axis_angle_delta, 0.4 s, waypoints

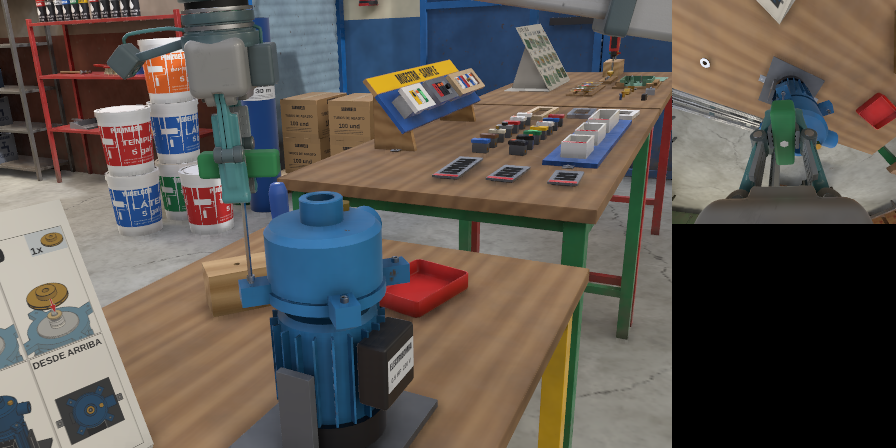R 876 223 304, -1 -2 -100, 44 -90 1, 20. Base. Camera 490 680 451, 50 -81 -31, -86 -51 -5

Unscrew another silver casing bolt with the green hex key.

position: -0.1 0.1 -0.1; rotation: 0.00 0.00 1.00 48.1; gripper: 1.1
base: 0.0 0.0 0.0
